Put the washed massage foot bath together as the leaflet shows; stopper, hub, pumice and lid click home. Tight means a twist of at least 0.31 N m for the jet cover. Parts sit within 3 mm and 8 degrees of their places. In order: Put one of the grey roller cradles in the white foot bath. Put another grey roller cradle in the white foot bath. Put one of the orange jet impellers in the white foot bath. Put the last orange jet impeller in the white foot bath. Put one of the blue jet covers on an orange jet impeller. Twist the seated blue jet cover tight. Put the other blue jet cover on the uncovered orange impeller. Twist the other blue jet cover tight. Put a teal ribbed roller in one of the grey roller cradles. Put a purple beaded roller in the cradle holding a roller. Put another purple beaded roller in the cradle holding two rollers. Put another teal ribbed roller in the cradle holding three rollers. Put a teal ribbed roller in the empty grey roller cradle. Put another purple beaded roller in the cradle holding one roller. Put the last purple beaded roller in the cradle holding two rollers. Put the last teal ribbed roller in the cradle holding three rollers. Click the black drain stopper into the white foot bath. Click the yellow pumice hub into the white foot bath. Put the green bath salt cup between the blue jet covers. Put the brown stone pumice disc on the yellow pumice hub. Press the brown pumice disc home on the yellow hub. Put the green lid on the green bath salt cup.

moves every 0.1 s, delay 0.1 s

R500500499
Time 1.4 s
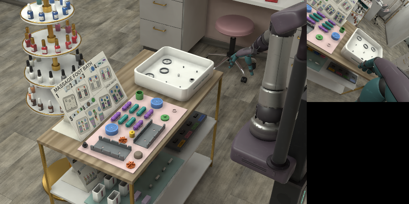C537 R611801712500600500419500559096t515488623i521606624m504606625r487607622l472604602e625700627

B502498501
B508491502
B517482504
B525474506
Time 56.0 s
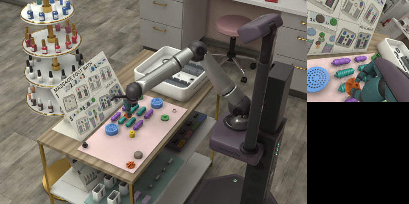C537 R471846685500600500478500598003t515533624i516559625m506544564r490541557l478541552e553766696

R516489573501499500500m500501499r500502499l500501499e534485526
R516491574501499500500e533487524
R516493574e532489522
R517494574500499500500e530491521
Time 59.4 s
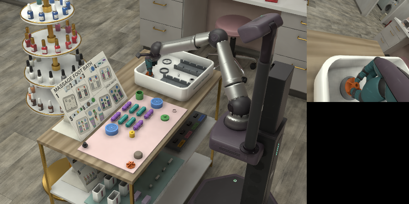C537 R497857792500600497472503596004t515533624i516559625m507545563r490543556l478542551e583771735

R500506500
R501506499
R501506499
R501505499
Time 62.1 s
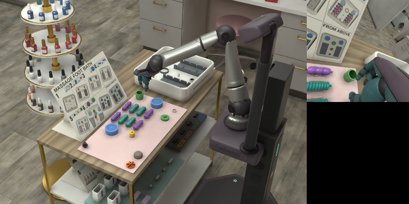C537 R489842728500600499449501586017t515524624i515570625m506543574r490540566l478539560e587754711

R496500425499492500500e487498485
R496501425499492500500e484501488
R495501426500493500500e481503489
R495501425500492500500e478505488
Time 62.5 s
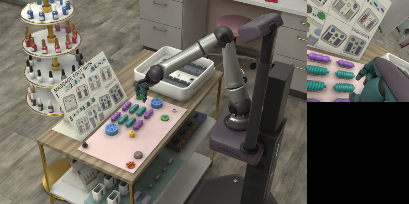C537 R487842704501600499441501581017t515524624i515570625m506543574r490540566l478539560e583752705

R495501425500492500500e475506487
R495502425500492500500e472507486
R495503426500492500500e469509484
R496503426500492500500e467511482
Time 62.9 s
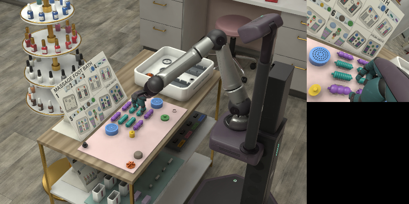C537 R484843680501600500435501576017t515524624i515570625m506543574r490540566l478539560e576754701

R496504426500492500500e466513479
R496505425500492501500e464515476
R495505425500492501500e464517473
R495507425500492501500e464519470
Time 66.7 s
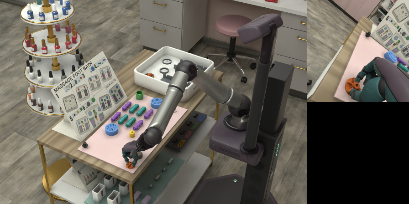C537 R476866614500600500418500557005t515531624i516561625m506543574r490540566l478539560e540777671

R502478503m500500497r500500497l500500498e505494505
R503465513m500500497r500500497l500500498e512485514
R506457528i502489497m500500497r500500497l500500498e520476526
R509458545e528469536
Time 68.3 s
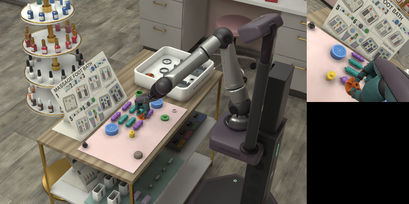C537 R490842676500600500418500557004t516533624i516560626m507546563r490543555l478542551e584751700

R515496574e537493502
R515497573e532496504
R515497574e527498508
R515498573e523501513
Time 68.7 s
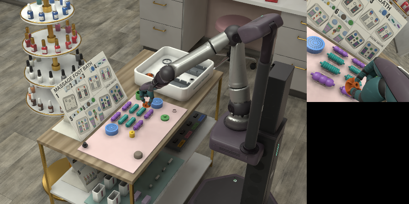C537 R495841699500600500418500557004t516533624i516560626m507546563r490543555l478542551e596748701

R515499573e521504519
R515499573500499501500
R515499573
R515499574
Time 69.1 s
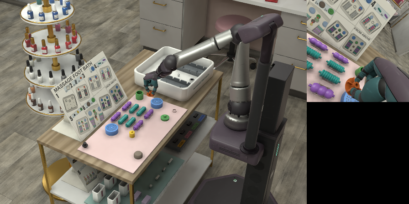C537 R500841722500600500418500557004t516533624i516560626m507546563r490543555l478542551e603749707

R515500573e517516537
R515501573501500500500e517519540
R515501573
R515501573
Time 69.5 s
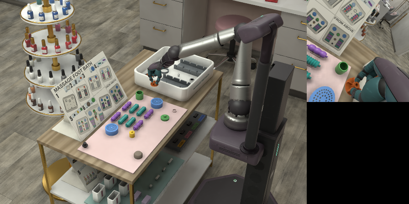C537 R505841746500600500417500556004t516533624i516560626m507546563r490543555l478542551e609754718

R515501573
R515502573
R515503572e513533540
R515504572500500500500e511536539
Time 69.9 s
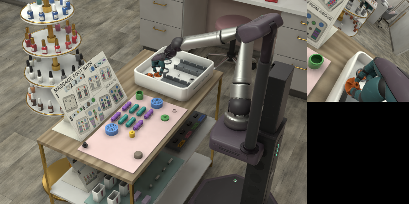C537 R510841769500600500417500556004t516533624i516560626m507546563r490543555l478542551e614762730

R515504572
R515505572
R515506572
R514508572e498540532
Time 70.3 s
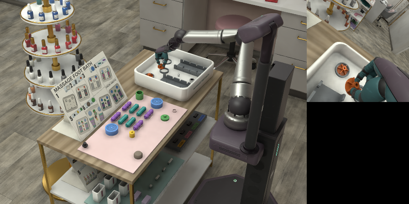C537 R515843792500600500417500556004t516533624i516560626m507546563r490543555l478542551e618773742

R514509571
R514513570
R513517568501499500500
R512521558
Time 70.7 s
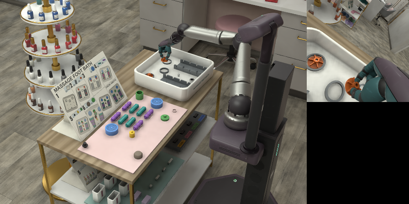C537 R520845815500600499417500556004t516533624i516560626m507546563r490543555l478542551e616786752

R509524542
R506521525
R503514512
hold
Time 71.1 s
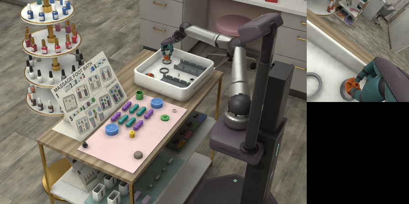C537 R523853831500600500416500555004t516533624i516560626m507546563r490543555l478542551e612797758

hold
hold
hold
hold
hold
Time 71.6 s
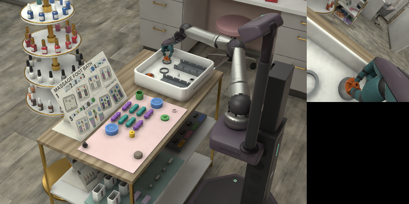C537 R524855833500600500417500555004t516533624i516560626m507546563r490543555l478542551e612798758

R500498498
R499498497
hold
hold
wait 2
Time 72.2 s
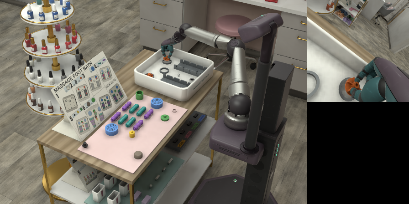C537 R523854832500600500417500555004t516533624i516560626m507546563r490543555l478542551e612798758

R501500499
R501501499
R502502499501500500500
R501504499
R501505499e503506502
R501506499e502506502
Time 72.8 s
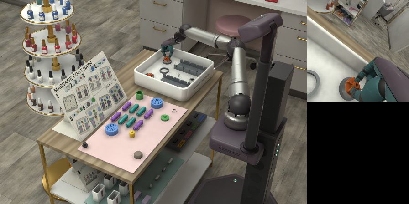C537 R524855833500600501417500555004t516533624i516560626m507546563r490543555l478542551e612798758

R501506499
R500505499
R500505499
R500506499
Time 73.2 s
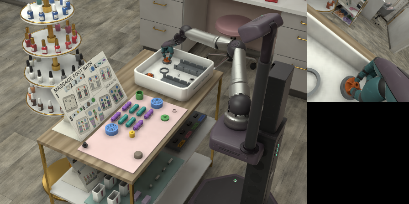C537 R524858833500600501417500555004t516533624i516560626m507546563r490543555l478542551e613800759

R500506499
R500506499
R501505499
hold
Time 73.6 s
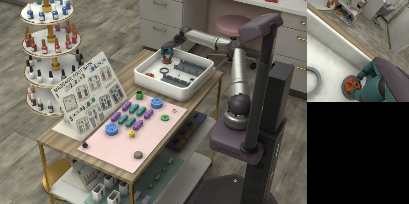C537 R524860833500600501417499555004t516533624i516560626m507546563r490543555l478542551e613801759

Rt502511497i501489496
hold
Rt500511497i502488496
hold
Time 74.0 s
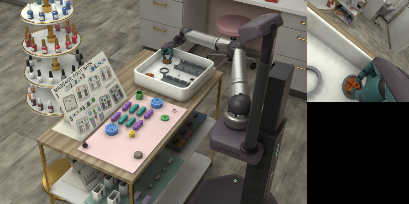C537 R524861833500600501417499555004t516533624i516559625m507546563r490543555l478542551e613801759

hold
R500499498t500506498i500494498
Rt501500500i499500500
R500498499t501498500i500502500
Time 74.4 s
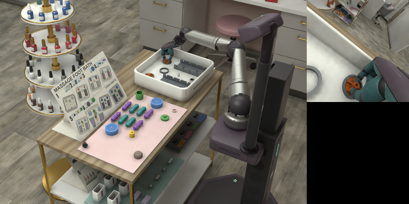C537 R524861833500600501417500555004t516533624i516559625m507546563r490543555l478542551e613801759

R500495499t501496500i500504500
R500485498t500489500i500511500m500500502r500499502l500499501
R500473495t499475499i499525499m500498507r500496504l500500503
R498462481500499501500t499469499i500533499m500499504r500499505l500499503
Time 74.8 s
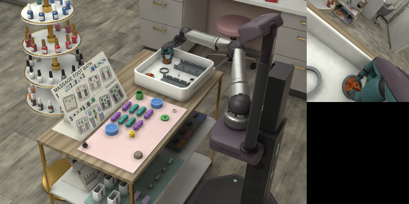C537 R524859833500600501417500555013t516527624i516565625m507545563r490543556l478542551e613800759

R496458464500498501500t499478500i500522500m499500506r500499503l501498506e512470486
R494464446500497500500m499500505r500501505e518464481
R492472435500497500500m500499505l500500503e519462478
R492482429500497499500l500500502e517462476
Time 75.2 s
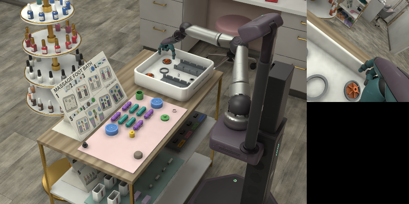C537 R522848824499600501416499554057t515498624i515596625m506544571r490541562l478539557e616792755

R491488427499497500500r500500502
R491492425499496500500m500500501
R491495425499496500500r500499501
R492496425499496500500r500499501
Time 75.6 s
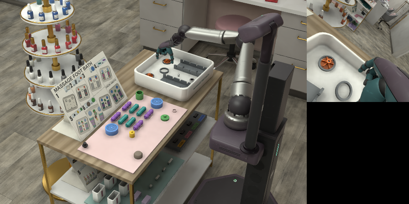C537 R518843801500600501414499551057t515498624i515596626m506543574r490541565l478539559e621779746

R491498425e501469471
R491500425499497500500e499471470
R491501425499497500500e496472470
R492503425500496499500e493473468
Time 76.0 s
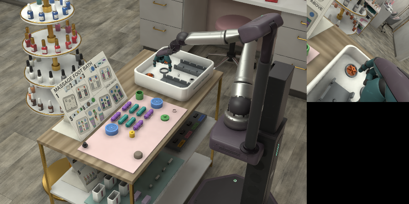C537 R515842778499600501412499548057t515498624i515596626m506543574r490540566l478539559e621769737

R492504425500496499500
R492507426500496500500
R492511427499497500500
R492517429499497500500
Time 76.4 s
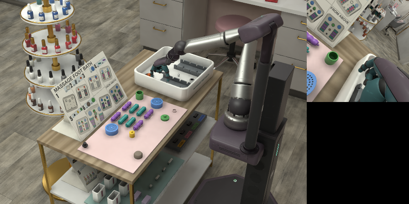C537 R511843754500600501410500544057t515498624i515596626m506543574r490540566l478539559e618760726

R493524435499497500500e475482471
R495528450499497500500
R497528466
R499520482
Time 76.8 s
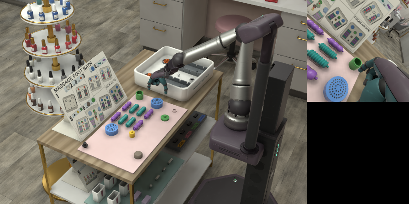C537 R508850733500600500409500541057t515498624i515596626m506543574r490540566l478539559e610753716

R500511492500499500500
hold
hold
hold
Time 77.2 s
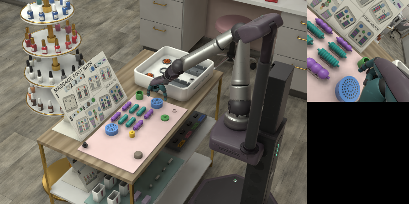C537 R507855729500600500408500540057t515498624i515596626m506543574r490540566l478539559e605752714

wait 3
R501500501
hold
R501500501
hold
hold
R501509500
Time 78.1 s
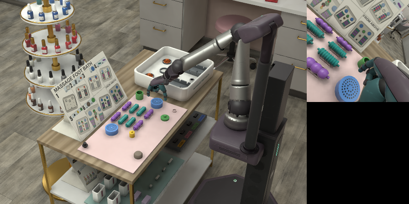C537 R507856729500600500408500540057t515498624i515596626m506543574r490540566l478539559e605753715

R501519500
R501526500
R501525499
R502518499
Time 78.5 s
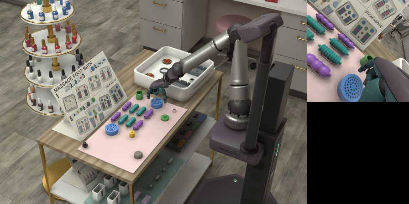C537 R507861729500600500408500540057t515498624i515596626m506543574r490540566l478539559e602753715

hold
hold
R501500500
hold
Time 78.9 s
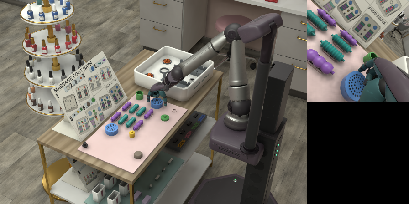C537 R507865729500600500408500540057t515498624i515596626m506543574r490540566l478539559e598753714

hold
Rt500505500i500496500
hold
Rt500505500i500496500
Rt500505500i500496500
Rt500505500i500496500
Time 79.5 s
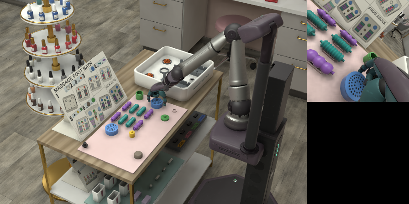C537 R507865729500600500408500540050t515503624i515591626m506543574r490540566l478539559e598753714

Rt500505500i500496500
Rt500504500i500496500
Rt500504500i500496500
Rt500501500i500499500
Rt500506500i500494500m500500499r500500499l501500499
Rt501513500i501487500m500500497r500500497l501500497
Rt501516499i501484499
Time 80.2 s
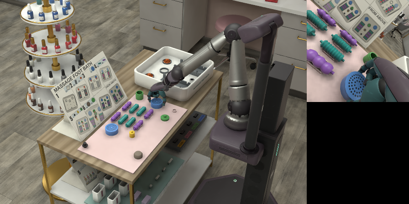C537 R507865729500600500408500540041t515508624i515586625m506543574r490540566l479539559e598753714

R501492500500499500500m500500497r500500497l501500497
R500479501500497500500t501517499i501484499m500500497r500500497
R499465505500492500500m500500497r500500497l500500498e536509524
R498453512500485500500m500500497r500500497l500500498e548522544
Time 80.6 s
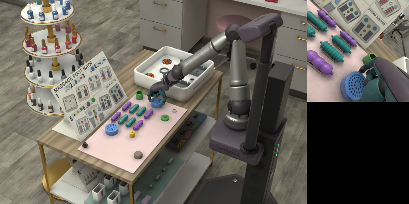C537 R507863729500600500408500539040t515510625i515585626m506543570r490540562l479539555e600753715

R497450524500479500500
R495452537499476501500t501516498m500500497r500501497l500501498
R493460547499474501500
R491470555499474501500m500500497l500501498
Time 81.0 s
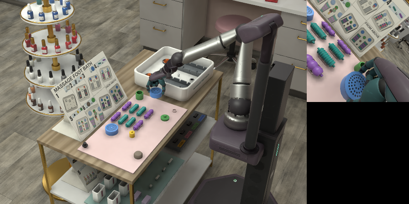C537 R506849735501600501402501521039t515510625i515585626m506543567r490540559l479540553e614762730

R489481559500473500500m500501498r499501499l500501499
R489489561500473500500
R488495562500473500500e478562541
R489499562500474500500m500501499r500501499l500501499e469557533
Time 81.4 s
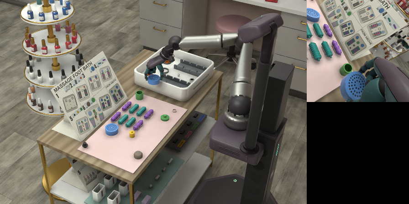C537 R503840754500600500400500492040t515510624i515585626m506544564r490541557l478541551e618783749

R489503562500474500500
R488506562501474500500
R488512559501474501500
R489519555501474500500
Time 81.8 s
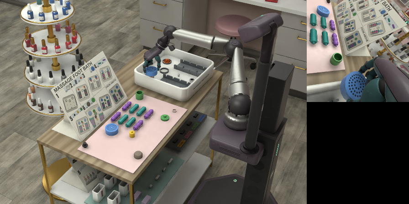C537 R500840772500600500406500467040t515510624i515585626m506545563r490542556l478542551e607800759

R492527545500477500500
R495530530500482500500
R498526516501488500500
R500516506501493500500
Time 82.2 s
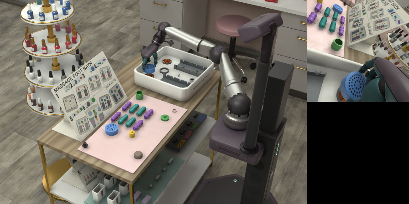C537 R497848790500600499419499441040t515510624i515585626m506545563r490542556l478542551e589810760

hold
hold
hold
hold
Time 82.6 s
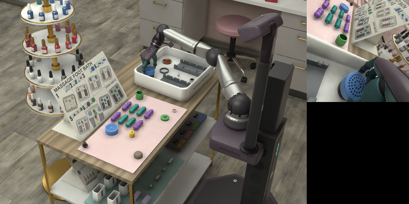C537 R497852792500600500423500436040t515510624i515585626m506545563r490542556l478542551e585813760

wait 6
R500500499501500500500
R500502499
R501504499
R501506499
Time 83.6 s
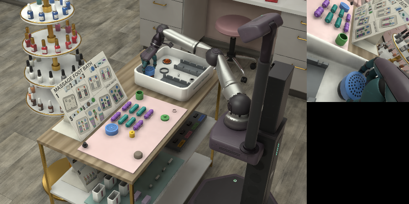C537 R496853792500600500423500436040t515510624i515585626m506545563r490542556l478542551e585813760

R501506499
R501506499
R501506499
R501506499
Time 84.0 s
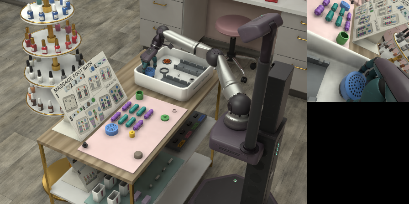C537 R496855792500600501423500436040t515510624i515585626m506545563r490542556l478542551e586814760

R500506499
R500506499
R500506499e500508501
R501505499
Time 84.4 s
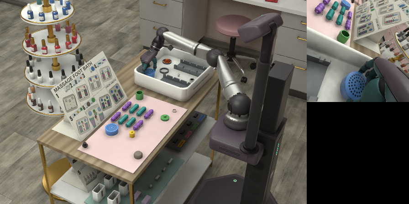C537 R496857792500600501423500436040t515510624i515585626m506545563r490542556l478542551e586815760

R501503499
hold
hold
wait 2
R500500499500512500500
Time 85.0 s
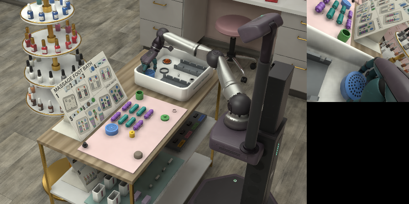C537 R497858792500600501423500436040t515510624i515585626m506545563r490542556l478542551e587816761

R500500499500526500500
R501500499500545500500
R501499499500558501500e555464500
R501500499500563501500
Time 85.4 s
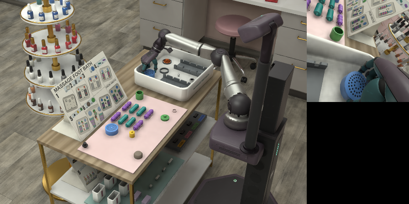C537 R496858792501600501411501455041t515509624i516585626m506545563r490542556l478542551e594813762

R501500499500563502500e528439481
R501500498500561502500
R500500498500559502500e486426461
R500500498500559501500
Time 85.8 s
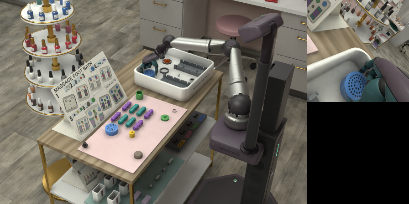C537 R496858792501600500403501522041t515509624i516585626m506545563r490542556l478542551e606796757

R501500499500559501500e455440450
R501499500501560501500
R501499500501563501500e444472458
R501499500501568501500
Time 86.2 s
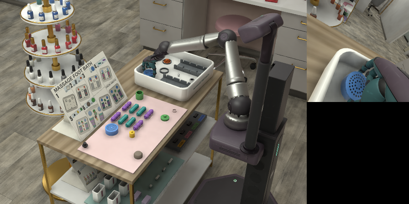C537 R496859791500600500435501576040t513510624i515585626m506545563r490542556l478542551e594775743

R501499500501571500500
R501499500501573500500e437520483
R500499499501573499500
R500499499501573499500
